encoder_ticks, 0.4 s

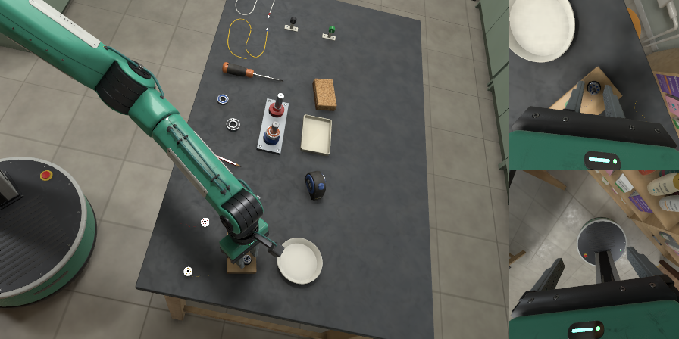R joints 80 12 -79 126 -93 103 -68, 346 28 316, 0 0 -100, 0 -100 0, 110. L joints 49 30 -33 45 44 -69 -2, 771 466 35, 27 0 -96, 0 -100 0, 34. Torso joints 769. Camera 892 206 995, -27 40 -88, 66 74 14
2960,2187,1149,3479,992,3218,1278,110,2600,2389,1675,2555,2543,1263,2027,34,769

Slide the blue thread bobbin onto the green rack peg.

2960,2187,1149,3479,992,3218,1278,110,2597,2391,1676,2561,2543,1260,2031,17,769
